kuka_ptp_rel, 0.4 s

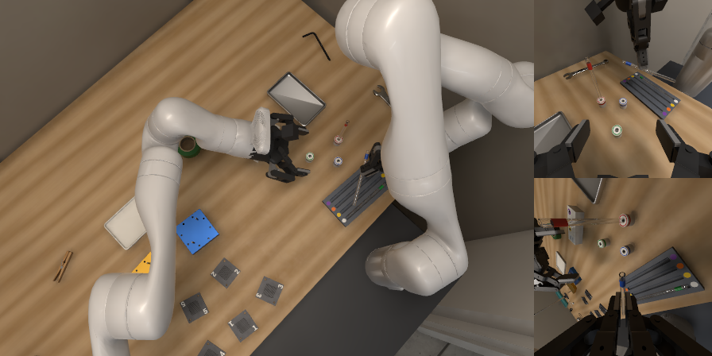R joints -15 44 86 134 -44 95 -92, 245 -434 110, 30 54 -78, -63 -51 -59, 6. L joints 44 75 -9 28 -47 81 98, 378 -360 99, -58 -58 -57, -71 71 0, 85. Camera 243 -115 950, 17 -17 -97, -71 -70 0

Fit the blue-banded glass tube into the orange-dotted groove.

R: PTP_REL {A1 3.87, A2 6.00, A3 4.04, A4 -0.36, A5 -0.61, A6 1.53, A7 -13.28}
R: GRIP(0.0)
